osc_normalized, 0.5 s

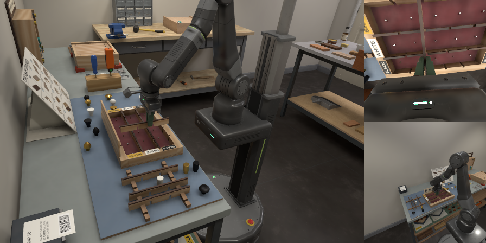R 469 26 91, 0 -7 -100, -1 -100 7, 5. Base. Camera 781 896 660, -40 -75 -52, -90 44 6

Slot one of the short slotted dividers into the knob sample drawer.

[0.074, -0.717, -0.009, -0.066, 0.003, 0.001, 0.99, 0.000, 0.000, 0.000]
